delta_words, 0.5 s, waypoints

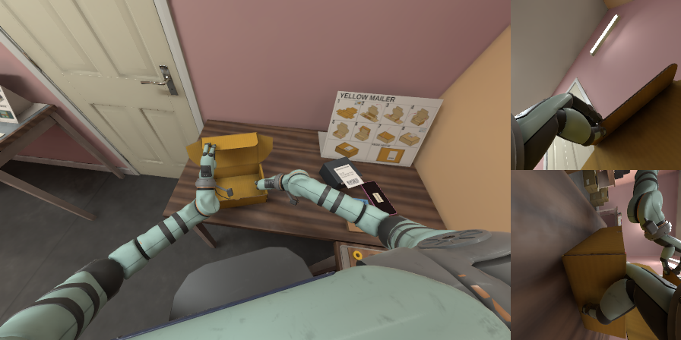R 29 630 379, -17 79 59, -98 -10 -15, 3, tips 11 23 104, 17 38 104, 4 39 106. L -145 446 414, 1 13 99, 2 99 -13, 0, tips 13 -34 103, 19 -44 105, 4 -45 105. Base. Head -14 52. Camera 1453, 1 81 58, 100 -1 0

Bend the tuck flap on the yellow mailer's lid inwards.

R right 4 away 1 tipaway 0 close 3t504526491i499485492m500489494 L right 3 up 14 near 16 tipnear 7 tipright 1 open 1t500502500i500499500m500498500 B500500500
